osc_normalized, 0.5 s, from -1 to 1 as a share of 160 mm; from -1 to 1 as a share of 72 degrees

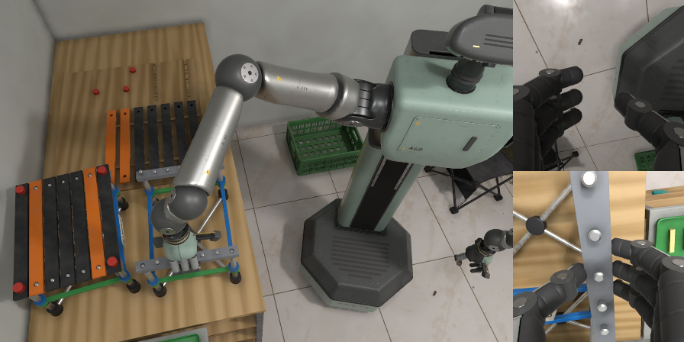R 479 -608 1072, 1 1 -100, 95 31 1, 19, tips 0 -19 143, 23 18 146, 0 18 146, -23 18 146. L 154 354 534, 0 0 -100, 0 -100 0, 30, tips 0 25 145, 23 -23 146, 0 -23 146, -23 -23 146. Base. Camera 811 -379 2050, -53 -8 -84, -15 99 0

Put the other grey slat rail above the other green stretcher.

[0.000, 0.000, -0.128, 0.000, 0.000, 0.000, 0.93, 0.000, 0.000, 0.000, 0.000, 0.000, 0.000, 0.000, 0.000, 0.000, 0.000, 0.000, 0.000, 0.000, 0.000, 0.000, 0.000, 0.000, 0.000, 0.52, 0.000, 0.000, 0.000, 0.000, 0.000, 0.000, 0.000, 0.000, 0.000, 0.000, 0.000, 0.000, 0.000, 0.000, 0.000]
